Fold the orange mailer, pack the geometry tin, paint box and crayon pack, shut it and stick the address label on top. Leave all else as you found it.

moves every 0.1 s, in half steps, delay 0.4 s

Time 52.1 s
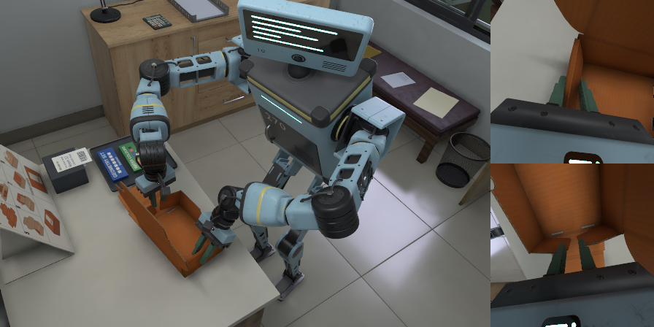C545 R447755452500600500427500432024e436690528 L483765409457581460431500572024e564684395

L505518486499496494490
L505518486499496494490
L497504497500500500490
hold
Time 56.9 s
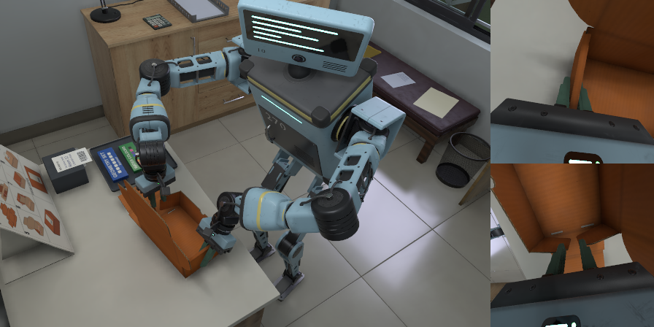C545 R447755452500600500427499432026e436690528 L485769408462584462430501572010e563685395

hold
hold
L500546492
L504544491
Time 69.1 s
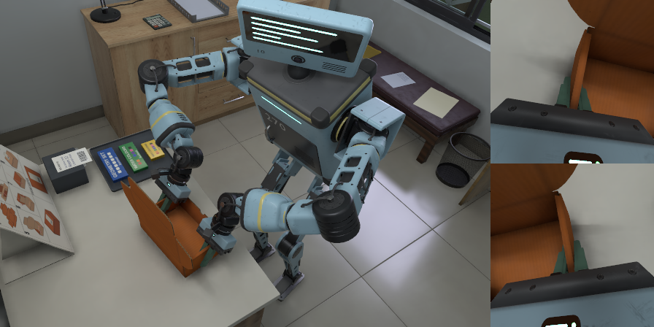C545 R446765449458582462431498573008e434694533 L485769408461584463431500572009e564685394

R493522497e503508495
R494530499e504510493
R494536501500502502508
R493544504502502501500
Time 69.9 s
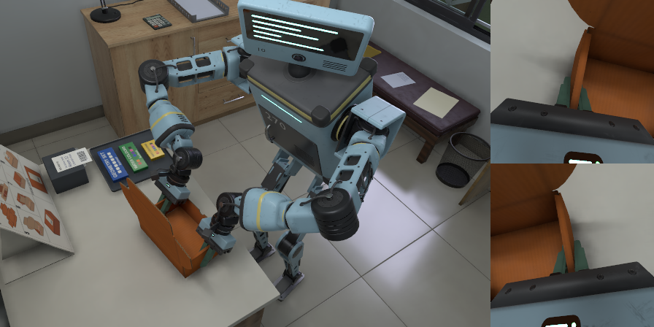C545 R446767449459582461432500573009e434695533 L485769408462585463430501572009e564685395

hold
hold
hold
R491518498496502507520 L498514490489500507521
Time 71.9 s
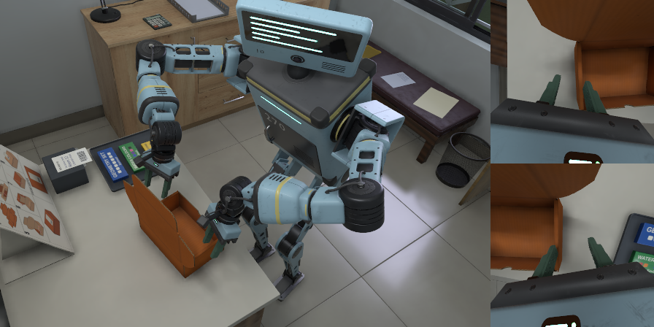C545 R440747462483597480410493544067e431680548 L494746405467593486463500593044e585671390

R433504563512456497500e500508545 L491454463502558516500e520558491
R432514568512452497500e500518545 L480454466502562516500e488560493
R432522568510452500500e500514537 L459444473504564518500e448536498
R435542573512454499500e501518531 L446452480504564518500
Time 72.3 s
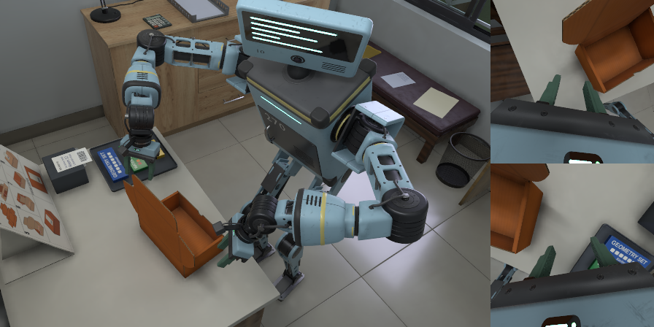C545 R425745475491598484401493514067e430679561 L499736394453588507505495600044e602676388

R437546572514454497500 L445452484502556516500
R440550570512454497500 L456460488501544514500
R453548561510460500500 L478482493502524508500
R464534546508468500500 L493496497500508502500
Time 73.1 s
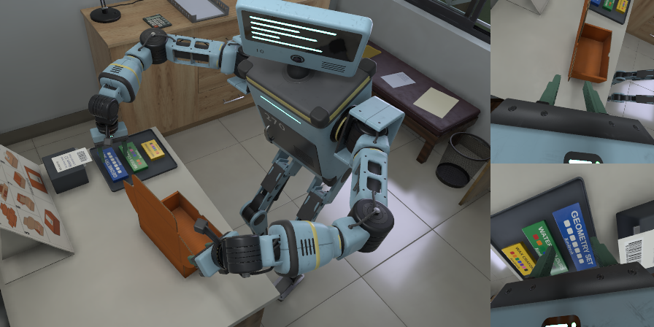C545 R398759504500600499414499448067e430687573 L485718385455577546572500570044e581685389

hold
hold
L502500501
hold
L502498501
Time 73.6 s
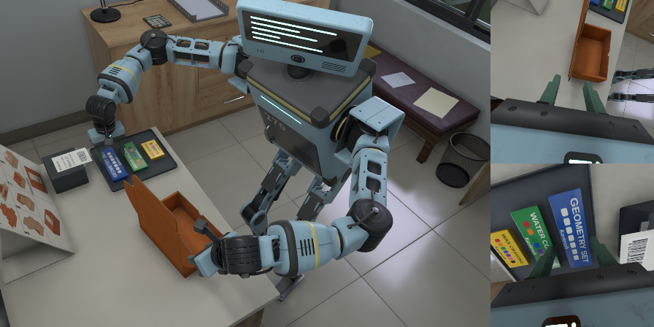C545 R396760506500600500417500444067e430688573 L486718385456577546572500570044e581685389

hold
L500500500
hold
R500506498
R500520492
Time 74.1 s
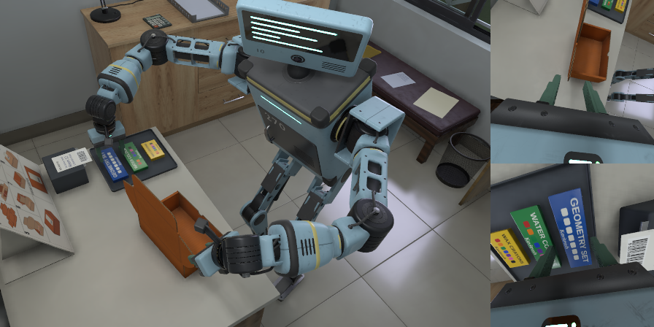C545 R396760506500600500417500444067e430688573 L486718385456577546572500570044e582685389

R502532489502502500500
R501536494
R500532498
R500520500
R500508500e500496498
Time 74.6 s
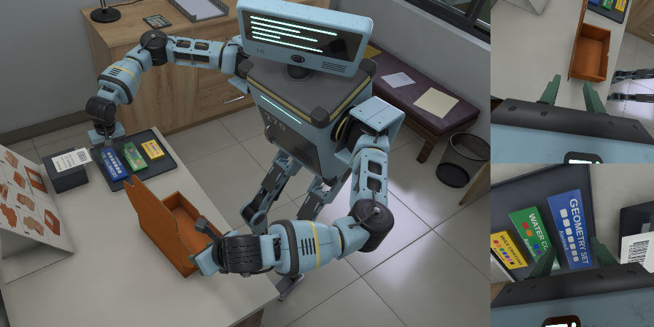C545 R396763505500600500417500444067e430689571 L486718385456577546572500570044e581685389

hold
hold
hold
R500502500500500500485
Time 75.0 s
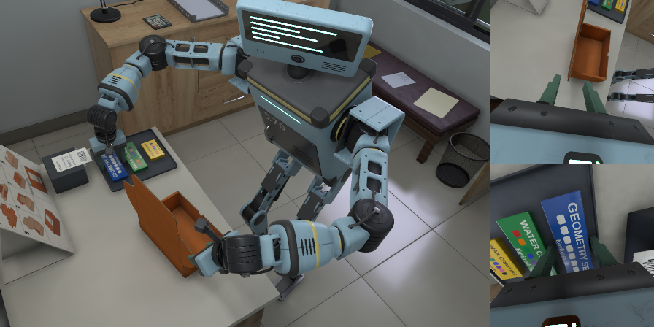C545 R396769504500600501417500445067e430691570 L486718385456577546572500570044e581685389

hold
R500500500
hold
R500492500
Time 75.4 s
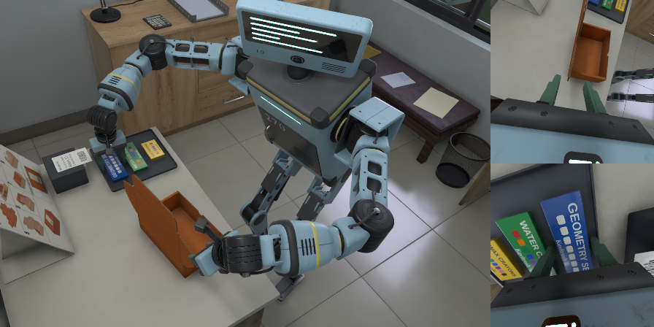C545 R396769504500600500417500445067e430691570 L486718385456577546572500570044e581685389

R500474500
R500458500
R500454500
R500460500
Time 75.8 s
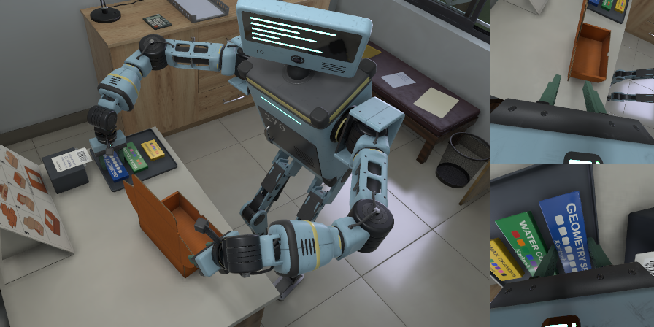C545 R396768504500600501417500445055e430691570 L486718385456577546572500570044e581685389

R500480500
hold
hold
R520490481500498500500
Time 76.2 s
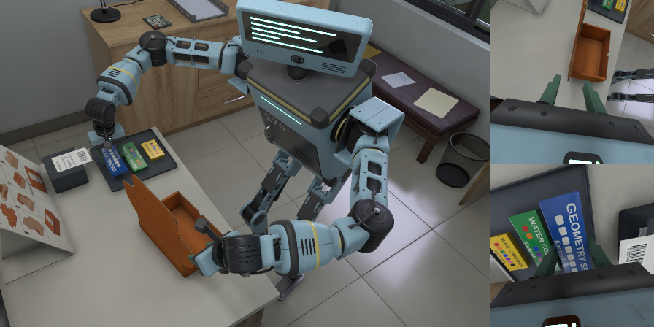C545 R396759504500600500417500445055e430687571 L486718385456577546572500570044e581685389

R544480461e497488480
R560470443500496500500e499478471
R571468434500494498500e499478461
R574468431500494498500
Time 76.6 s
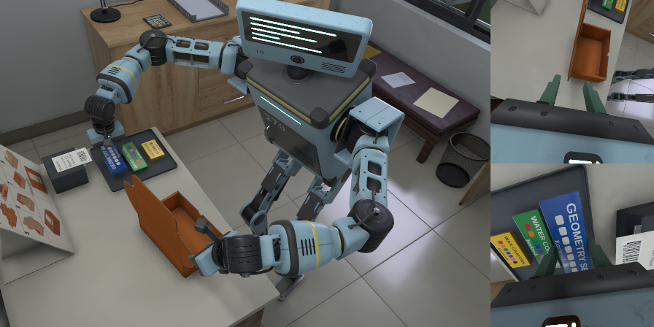C545 R398758502500600500417500445055e430687571 L486718385456577546572500570044e581685389

R576474431500496500500
R575472425498496500500
R575480425500494500500e505486435
R573488425500494500500e509486426
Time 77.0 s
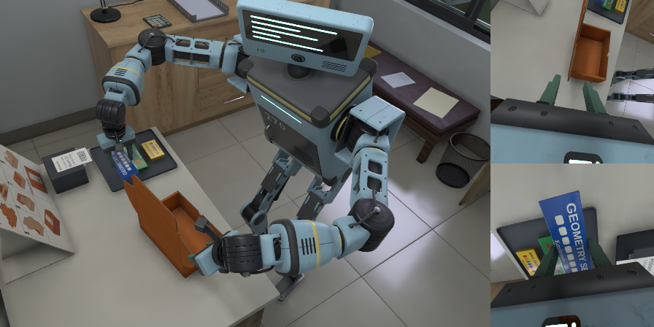C545 R413752489500600501419501441055e430683563 L486718385456577546572500570044e581685389

R572492423500494500500e513492425
R572496423e517496424
R574500423500496498500e522500419
R572496421500494500500
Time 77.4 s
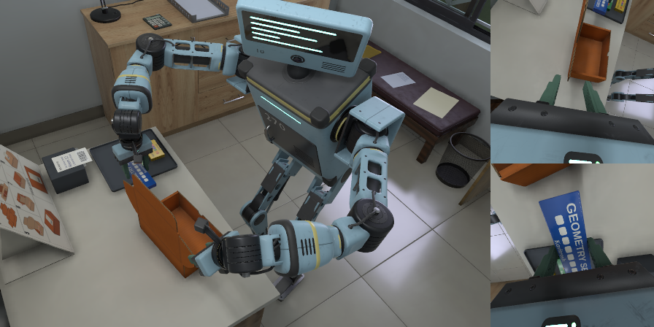C545 R430747472500600500421500438055e431680548 L486718385456577546572500570044e581685389

R572496421500494500500
R572498423500494500500
R572500421498494500500e545502420
R572504423498496500500e551502420
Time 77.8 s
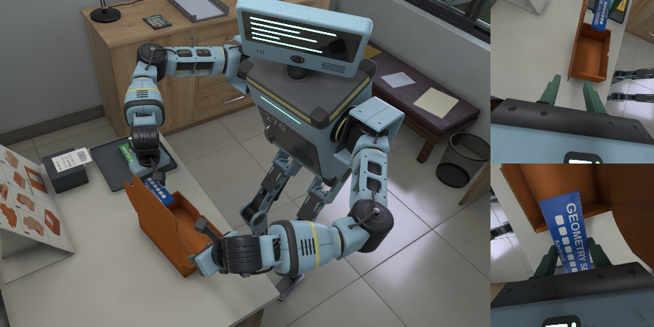C545 R446746455500600500424500436055e436680530 L486718385456577546572500570044e581685389

R567516429500496500500e553512428
R544552453500496500500e538532450
R516582482e516546480
R501580498e505544495
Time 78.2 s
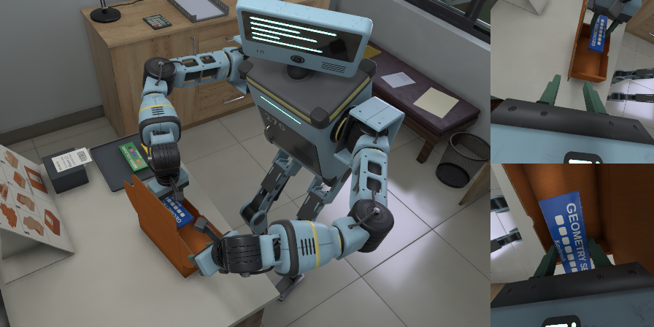C545 R462747438500600500426500433055e446681512 L486718385456577546572500570044e581685389

R498562500e503534497
R500546502e503526497
R502534500e503518497
R500520500
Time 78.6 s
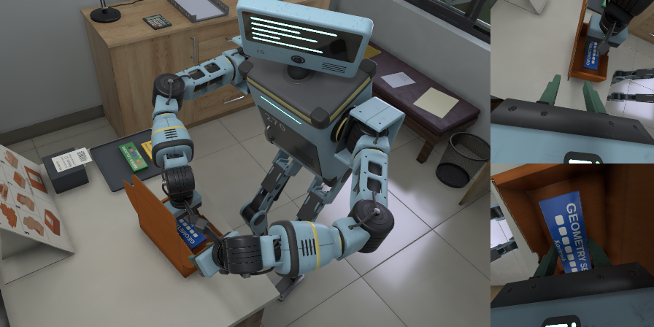C545 R468761431500600500427500431055e452689505 L486718385456577546572500570044e581685389

R500510500500500500512
R498502500
hold
hold
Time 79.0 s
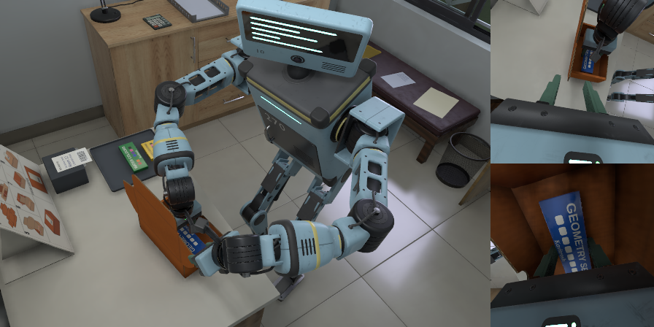C545 R469769431500600501427500431056e452694504 L486718385456577546572500570044e581685389

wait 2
R500474500
R500444500
R500418500
R497410505e494446508
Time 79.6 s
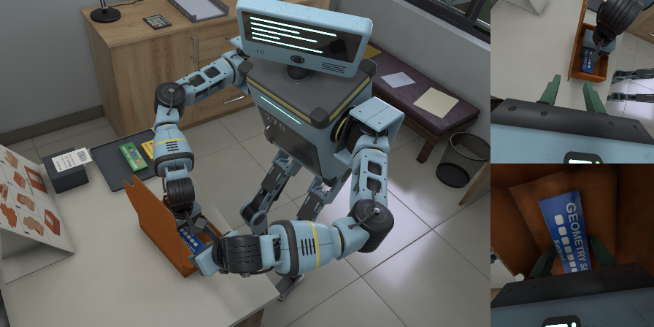C545 R468769431500600500427500431067e452694504 L486718385456577546572500570044e581685389

R479418523500502500500
R462440546
R447472564500504498500
R437492572500504500500
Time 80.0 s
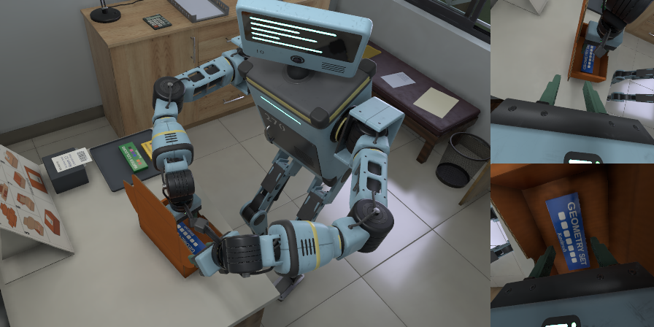C545 R468756431500600500427500431067e451685506 L486718385456577546572500570044e581685389

R434502577502504500500e457492578
R434502577502506500500e463488579
R436502577500506500500
R436502577500504500500
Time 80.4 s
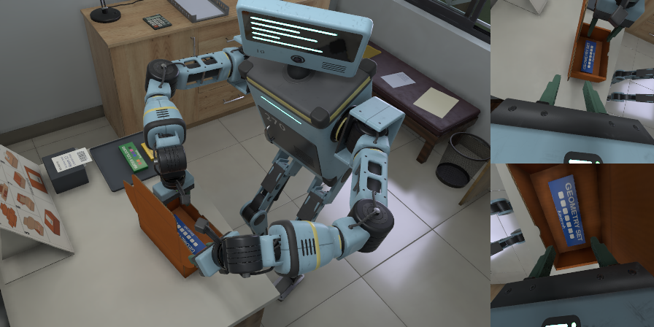C545 R459745442500600500426500433067e441680520 L486718385456577546572500570044e581685389

R434504579502504500500
R436504579502504500500
R443508579500504500500e486502581
R446514583500506500500e491502582
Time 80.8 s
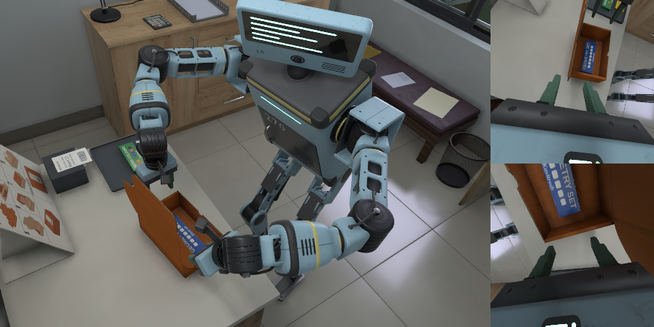C545 R444746459500600500423500436067e433679538 L486718385456577546572500570044e581685389

R450520586e495510581
R454524585500504500500e499514582
R459528586500506500500e504510577
R463532587
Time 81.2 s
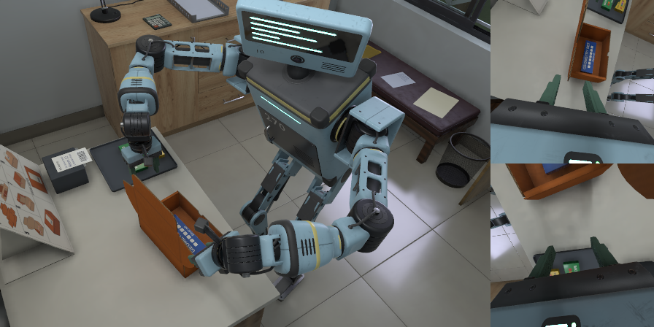C545 R430747477500600500421500439067e430680556 L486718385456577546572500570044e581685389

R465532588500504500500
R465536588502506500500
R470528573
R476522557500502500500
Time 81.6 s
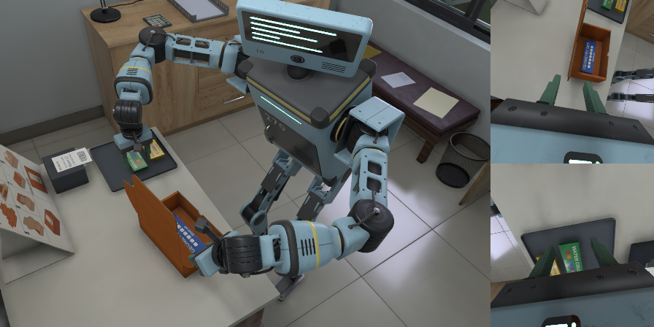C545 R420752496500600499419500442067e430683574 L486717385456577546572500570044e581684389

R487510532
hold
hold
hold
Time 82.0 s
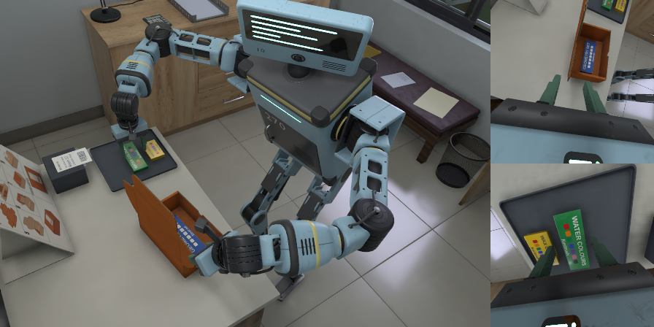C545 R413760514500600500417500444067e433687587 L486718385456577546572500570044e581685389

R500516492500502500500
R501530487
R502536489
R501532494
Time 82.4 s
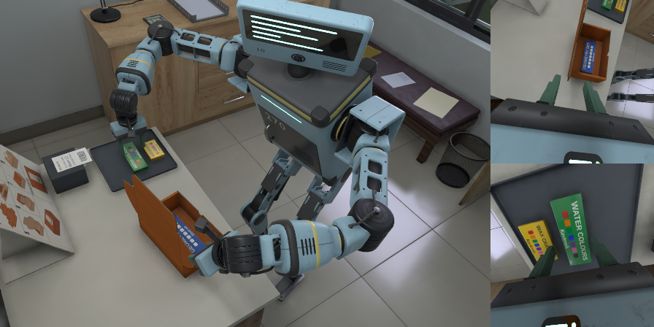C545 R412760517500600500417500444067e434687589 L486718385456577546572500570044e581684389

R500522500
R500510500
R500504500
hold
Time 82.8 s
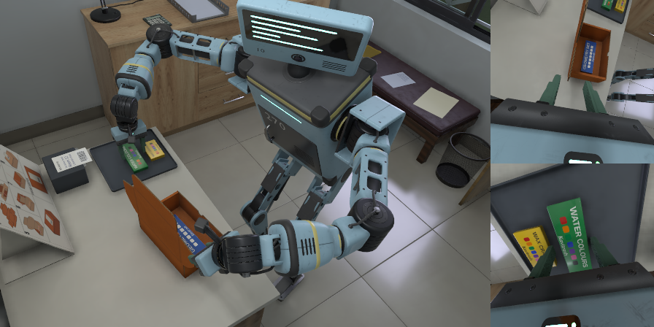C545 R412767514500600500417500445067e433690585 L486718385456577546572500570044e581684389

hold
R500498500500500500484
hold
hold
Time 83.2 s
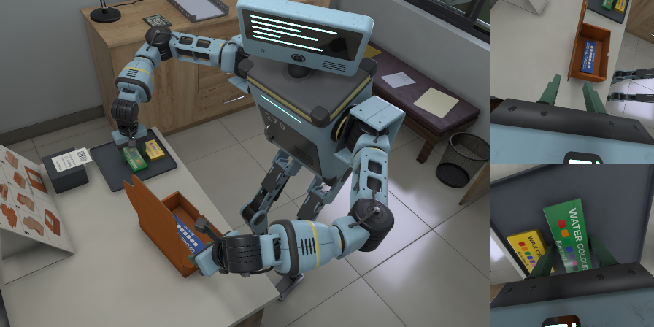C545 R412769514500600500417500445067e433690585 L486718385456577546572500570044e581684389

hold
R500498500
R500482500e500486502
R500462500
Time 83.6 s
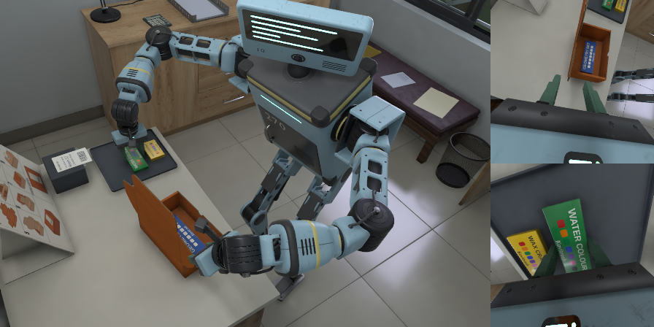C545 R412769514500600500417500445054e433690585 L486718385456577546572500570044e581684389

R500454500
R500458500
R500474500
hold
hold
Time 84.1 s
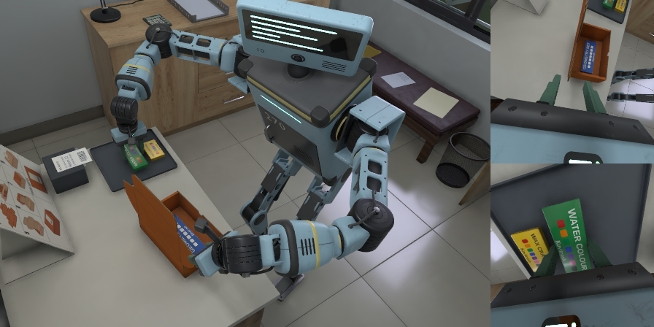C545 R412763514500600500417500445054e433687586 L486718385456577546572500570044e581684389

hold
R508492473
R516480445500498500500
R520472421500496502500
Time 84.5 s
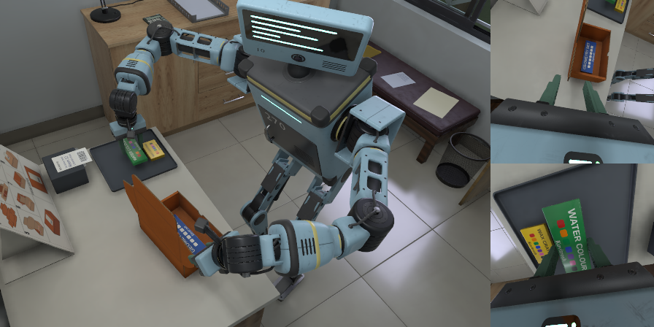C545 R412759515500600500417500445054e433686587 L486718385456577546572500570044e581685389

R524470410500496502500e485478417
R529468407500494500500
R532470408500494500500
R540474408500496500500
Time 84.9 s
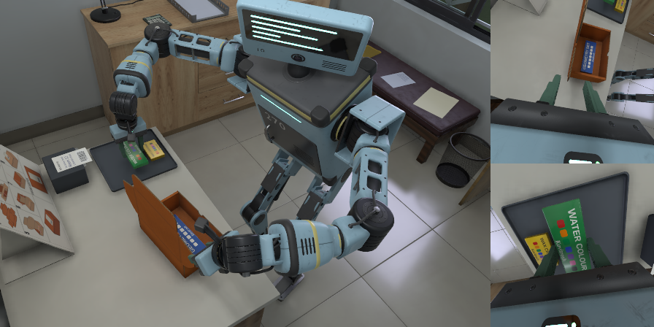C545 R415755504500600500417500444054e431685578 L486718385456577546572500570044e581684389

R548480408500496500500
R556486415500494500500e508490420
R563492417500494500500e513486417
R568496420500494500500
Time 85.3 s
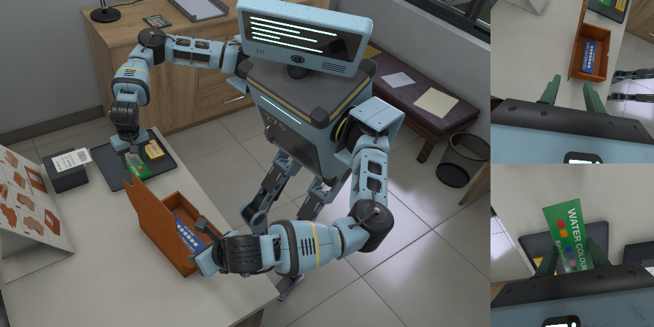C545 R423749483500600500420500440054e430681559 L486718385456577546572500570044e581685389

R568496424
R568498424498496500500
R570500424498494500500e531500421
R570498424500494500500e537496421
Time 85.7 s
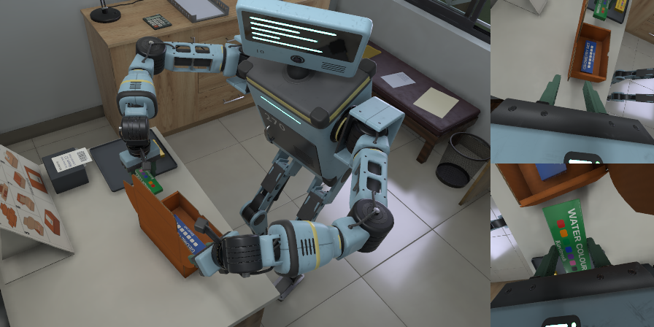C545 R437747465500600501422500437054e432680540 L486718385456577546572500570044e581685389

R570496424500494500500e541502422
R571500426e547504421
R567506429498496500500
R549536447498496500500
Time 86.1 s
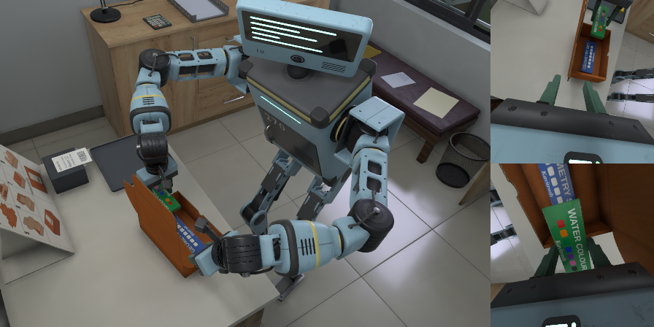C545 R453746448500600500425500434054e439680523 L486718385456577546572500570044e581685389

R530568468
R511570487
R501556498
R498542500e503518495
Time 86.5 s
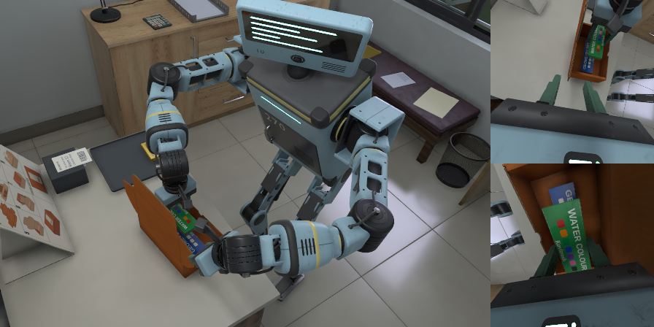C545 R467750433500600500427500432054e449683507 L486718385456577546572500570044e581685389

R500534502
R500520500
R500510500500498500513
hold
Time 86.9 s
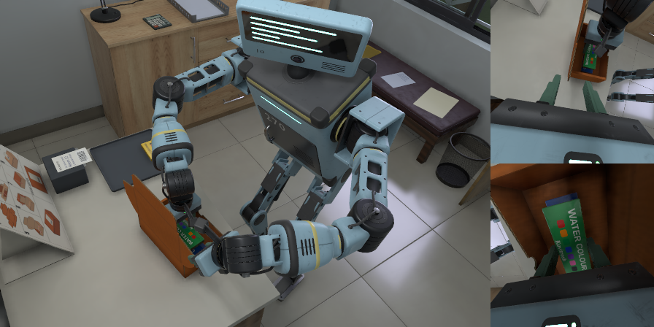C545 R468763431500600500427500432054e452690505 L486718385456577546572500570044e581685389

hold
hold
hold
hold
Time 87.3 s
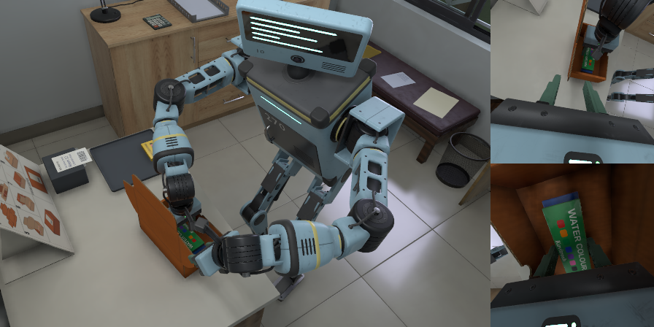C545 R468766431500600500427500431068e452692504 L486718385456577546572500570044e581685389

R500472500
R500442500
R497418503
R489414513e488448517
R468434538500504500500e470454540
R447468564e455474562
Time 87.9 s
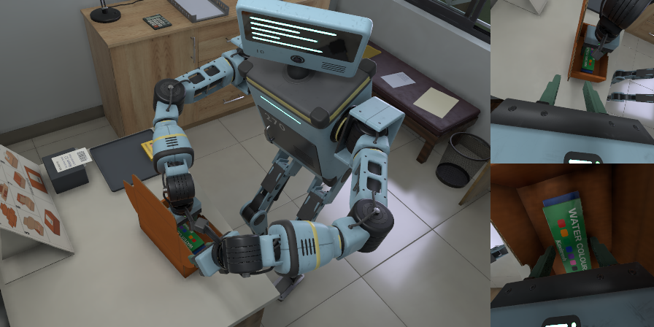C545 R468761431500600500427500431067e451689505 L486718385456577546572500570044e581685389

R434490577501504498500e450490576
R432498578502506500500e455494578
R434502577500506500500e459498580
R436502577500504500500e464500582
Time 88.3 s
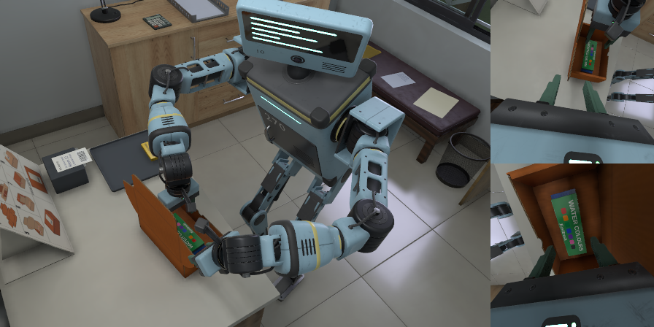C545 R464746437500600500426499432067e445680514 L486718385456577546572500570044e581685389

R436502579502504500500e471500579
R434502579502504500500e476500582
R439504582500504500500e479502587
R446508585500506500500e484502590
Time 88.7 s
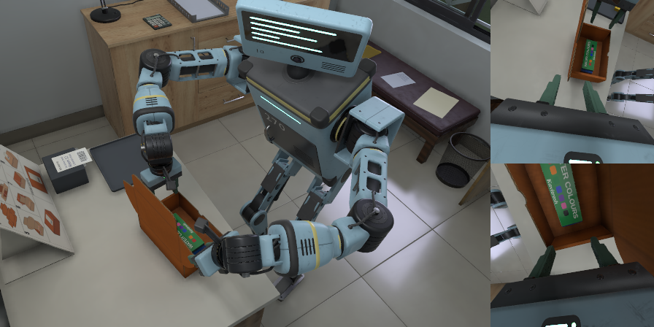C545 R448745454500600500424500435067e435679532 L486718385456577546572500570044e581685389

R456512591500506500500
R469516594500504500500
R482524597502504500500
R492526596502506500500
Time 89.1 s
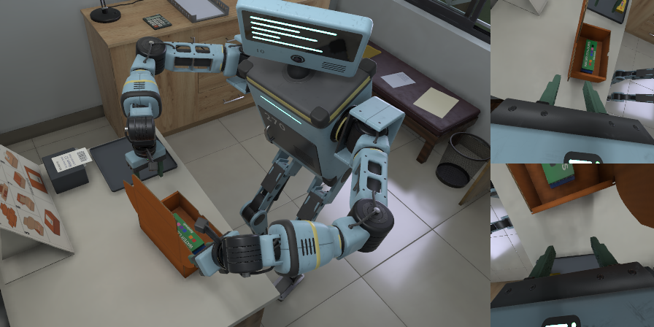C545 R435746472500600500422500438067e430679551 L486718385456577546572500570044e581685389

R498526597
R501528598500504500500e519514596
R503530598500506500500e525512589
R504528596
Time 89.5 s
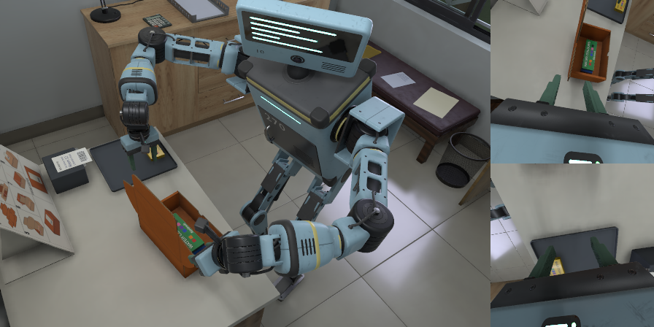C545 R428751493500600500420500441067e430683572 L486718385456577546572500570044e581685389

R503524582500504500500
R503522565
R502510534
hold
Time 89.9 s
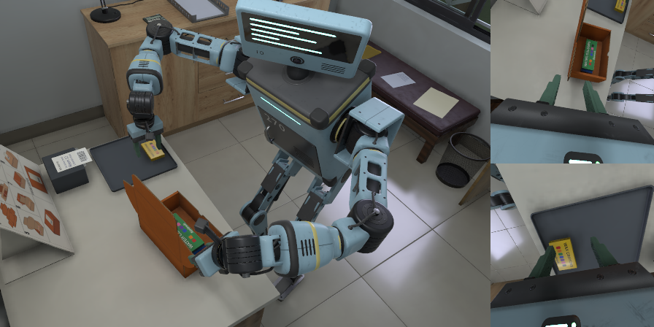C545 R428757515500600500417500444067e436686593 L486717385456577546572500570044e581684389

hold
hold
R499516496
R498530492
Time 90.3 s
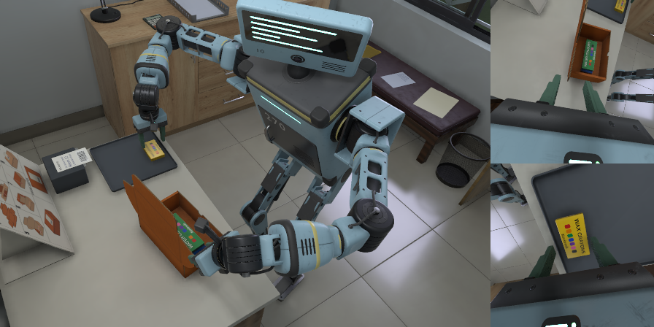C545 R429760527500600499417500445067e439688602 L486718385456577546572500570044e581685389

R499534494
R499532496
R501522498
R502510500
